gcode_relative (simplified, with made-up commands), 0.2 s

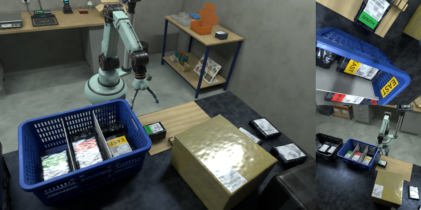R 444 -103 328, 17 -7 -98, 94 -29 19, 142, tips 0 -92 141, 80 46 141, -79 46 141. Base. Camera 1164 -757 1104, -52 58 -63, 70 71 8

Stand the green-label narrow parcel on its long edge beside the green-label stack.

G91 G1 X31.4 Y33.5 Z-15.5
